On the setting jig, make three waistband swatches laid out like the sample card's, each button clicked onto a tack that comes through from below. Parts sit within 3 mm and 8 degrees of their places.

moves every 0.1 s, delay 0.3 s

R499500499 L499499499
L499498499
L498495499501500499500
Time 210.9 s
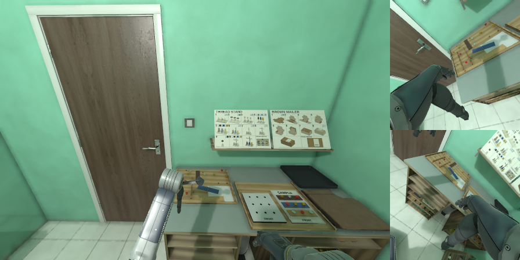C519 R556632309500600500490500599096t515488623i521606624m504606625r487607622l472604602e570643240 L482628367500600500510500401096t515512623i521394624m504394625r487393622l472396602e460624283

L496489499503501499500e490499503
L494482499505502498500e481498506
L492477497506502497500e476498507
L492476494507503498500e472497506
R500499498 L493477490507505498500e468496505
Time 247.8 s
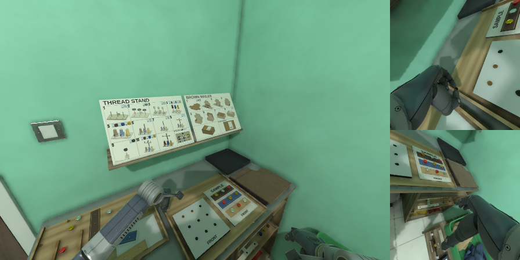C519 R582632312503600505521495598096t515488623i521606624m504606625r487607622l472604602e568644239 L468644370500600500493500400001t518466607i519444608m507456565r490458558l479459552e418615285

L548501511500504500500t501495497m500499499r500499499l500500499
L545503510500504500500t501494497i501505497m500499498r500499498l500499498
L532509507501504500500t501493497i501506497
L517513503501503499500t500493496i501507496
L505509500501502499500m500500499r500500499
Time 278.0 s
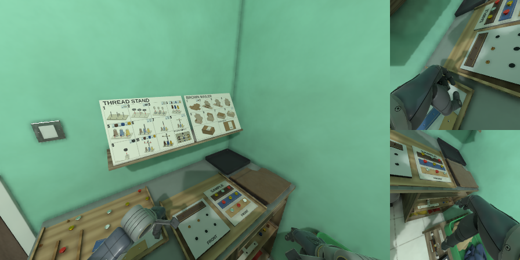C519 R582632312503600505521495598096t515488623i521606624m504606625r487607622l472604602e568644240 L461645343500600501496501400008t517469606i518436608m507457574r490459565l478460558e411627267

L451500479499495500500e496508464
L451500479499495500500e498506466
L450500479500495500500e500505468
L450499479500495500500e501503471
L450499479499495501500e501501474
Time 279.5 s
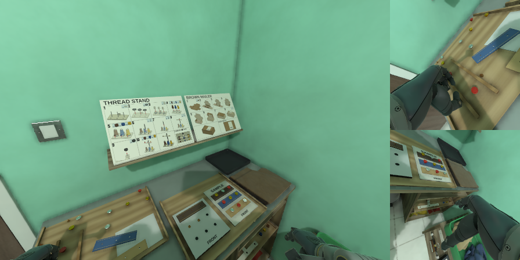C519 R582632313503600505521494598096t515488623i521606624m504606625r487607622l472604602e569644240 L381645310501600501523500403008t517469606i518436608m507457574r490460566l479460559e406633220

L498507498
hold
hold
hold
hold
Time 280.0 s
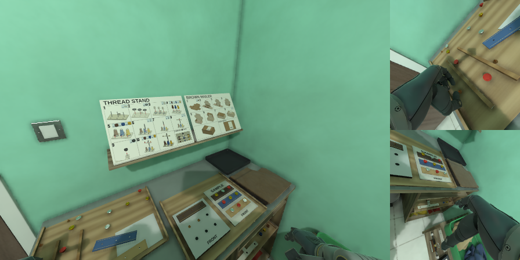C519 R582632313503600505521495598096t515488623i521606624m504606625r487607622l472604602e569644240 L369652305501600500529500404008t517469606i518436608m507457574r490460566l479460559e412637223

L501499500
hold
hold
L501499499
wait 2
L500505498
L500511497e512506502
L500512497e514507505
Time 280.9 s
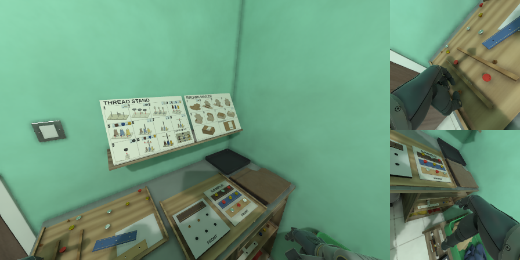C519 R582632313503600505521494598096t515488623i521606624m504606625r487607622l472604602e569644240 L370652305500600500529500404008t517469606i518436608m507457574r490460566l479460559e412637223

L500510499t500496500i500504500e511505504
L500507499t500495500i500505500
L500503499i500505500
Li500505500
L500501498500500500500t500499500i501505500m499500501
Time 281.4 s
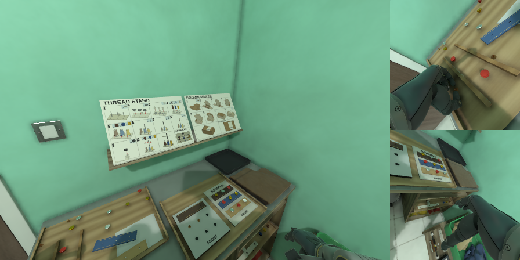C519 R582632313503600505521494598096t515488623i521606624m504606625r487607622l472604602e568644240 L369658305501600500529500404005t517468606i518438608m507457574r490460566l479460559e417639225

Lt500499500i501505500
Lt500501500i500501500
Lt500499498i500502498m500500499
Lt501497497i501505497m500500497r500500497l500500498
L501499499t501493497i501508497
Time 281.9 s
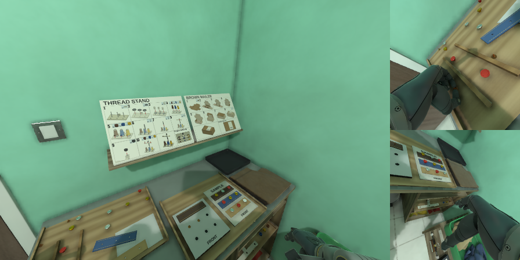C519 R582632313503600505521495598096t515488623i521606624m504606625r487607622l472604602e568644240 L369658305500600500529500404000t517465607i519443608m506457574r490460566l479460559e418639225

L502490499m500500497r500500497l501500497
L504479501500501500500m500500497r500500497
L517472507500503500500t500494497i501506496m500500497r500500497l501499498
L532473513500505500500t500496498i501504497m500500497r500500497l500500498
L542481518500505500500t500497499m500500497l500500498
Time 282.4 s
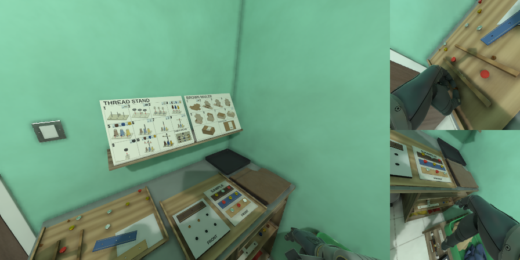C519 R582632313503600505521494598096t515488623i521606624m504606625r487607622l472604602e568644240 L370655305500600500529500404000t518465606i518444609m506457571r490460563l479460556e417639225

L548489520500504500500m500500497r500499498l500500498e502502509
L551494521500504500500m500499498l500499499e503503509
L551497521500505500500t501496497l500499499e503502511
L550498521500505500500t501495497m500499499r499499499e503501513
L550499521501505499500i501504498l500499499e501500514
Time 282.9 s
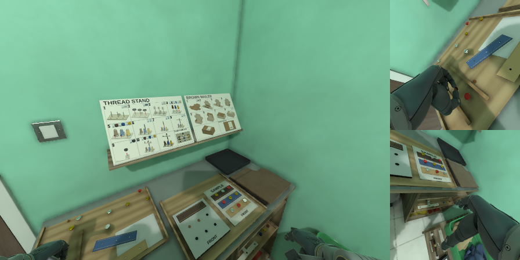C519 R582632313503600505521495598096t515488623i521606624m504606625r487607622l472604602e568644240 L387645312500600500522500402000t517466607i519444608m506457566r490460559l479460554e414638229

L550500521501505499500m500500499r500499499
L549500521500504500500m500500499r500499499l500500499
L550499521500504500500
L550499521501505500500
L550499521501505500500m500500499r500499499e495492530
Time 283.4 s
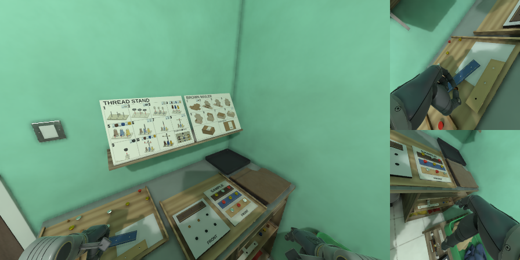C519 R582632313503600505521494598096t515488623i521606624m504606625r487607622l472604602e568644240 L418644326500600500512500401001t518465606i519444608m506455564r490459558l478458552e415639236

L550500521500504500500e496489534
L549500521500504500500i500505498e501489536
L550499521501505499500l500499499e506489536
L550499520501505499500t500494497i501506497e510487536
L549499520500504500500t500493497e514486537
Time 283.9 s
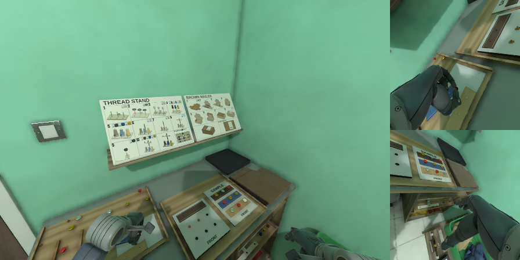C519 R582632313503600505521494598096t515488623i521606624m504606625r487607622l472604602e568644240 L446644338499600500504500400001t518465606i519444608m506455563r490457556l478459551e413634253

L549499521500504500500i501507496e517485536
L550499521501505499500e520484534
L550499521501505499500
L549500521501505500500
L549500521501505500500
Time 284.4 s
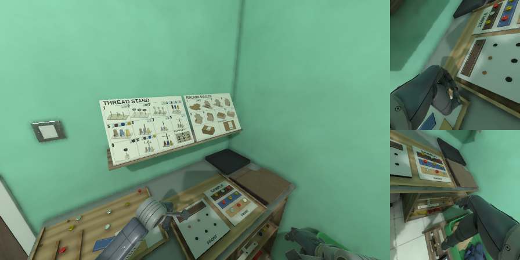C519 R582632312503600505521494598096t515488623i521606624m504606625r487607622l472604602e568644239 L474644350500600499495499400001t518465606i518444608m506455563r490457556l478458551e419627274

L549499520500504499500
L547500520500504499500e533479523
L543503518501505500500e531480518
L530509513501504500500
L517514507501503499500
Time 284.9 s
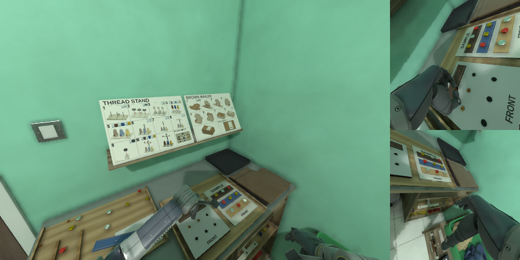C519 R582632312503600505521495598096t515488623i521606624m504606625r487607622l472604602e568644239 L502644362500600499486499401001t517465606i518444608m506455563r490457556l478458551e436617290

L506510503501502499500
hold
L498500499
hold
hold
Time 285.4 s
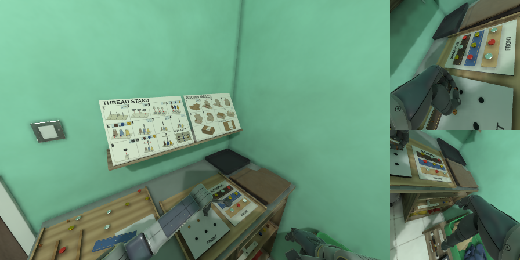C519 R582632312503600505521495598096t515488623i521606624m504606625r487607622l472604602e568644239 L515649368500600500481500402001t517465606i518444608m506455563r490457556l478458551e447611295

hold
L498499499
L497499498
hold
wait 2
L500505498
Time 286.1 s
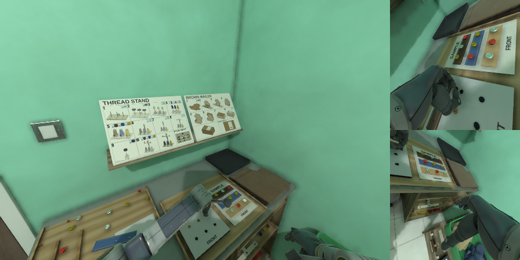C519 R582632312503600505521495598096t515488623i521606624m504606625r487607622l472604602e568644239 L514649367500600500481500402001t517465606i518444608m506455563r490457556l478458551e446612295

L500510498
L499511498
L499510498t500494498i501505497
L499507499t500498499i500502499
L499503499t500501500i500499500
